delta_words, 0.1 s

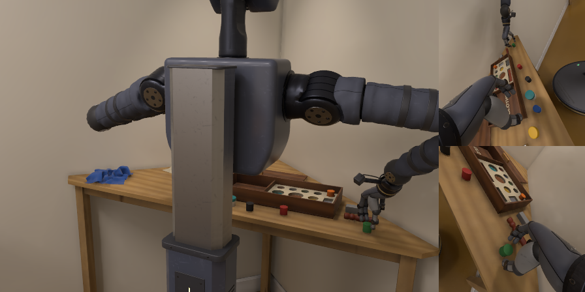R 476 511 1119, 0 100 0, -8 0 100, 44, tips 15 18 124, 24 76 125, 6 76 125, -10 40 66, -21 39 59. L -21 357 1363, 0 100 0, -96 0 27, 46, tips 15 -16 124, 23 -77 126, 6 -77 125, -10 -40 66, -21 -39 60. Base. Camera 550, 0 24 97, 100 -1 0

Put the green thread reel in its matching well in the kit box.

R down 6 tipaway 0 open 1t500500500i500499500m500500500r500500500l500500500 L close 1t500500500i500500500m500500500r500500500l500500500 B500500500
